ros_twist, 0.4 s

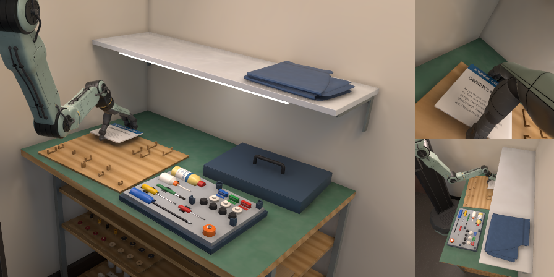R 283 596 828, 0 1 -100, 65 76 0, 115, tips 21 -25 140, 27 136 143, 5 134 145, -16 134 141. Base. Camera 467 -1253 1625, 11 91 -40, 99 -9 6

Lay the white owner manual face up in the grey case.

twist: {linear: {x: 0.032, y: -0.047, z: 0.154}, angular: {x: 0.00, y: 0.00, z: 0.00}}
gripper: {position: 0.115}
thumb: {thumb_x: -0.005, thumb_y: 0.001, thumb_z: 0.001}
index: {index_x: 0.000, index_y: 0.000, index_z: 0.000}
middle: {middle_x: 0.000, middle_y: 0.000, middle_z: 0.000}
ring: {ring_x: 0.000, ring_y: 0.003, ring_z: 0.000}
cmd_vel: {linear: {x: 0.000, y: 0.000}, angular: {z: 0.000}}
